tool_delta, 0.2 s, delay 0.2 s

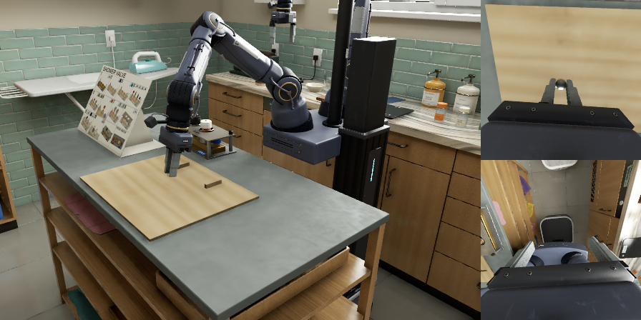R 188 197 1862, 0 100 0, 76 0 65, 110. L -196 481 1074, -17 98 -12, -59 0 81, 21. Base. Camera 563, 0 38 92, 100 -1 0

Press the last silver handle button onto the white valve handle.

R500500500500500500500 L418585459500499500490 B500500500
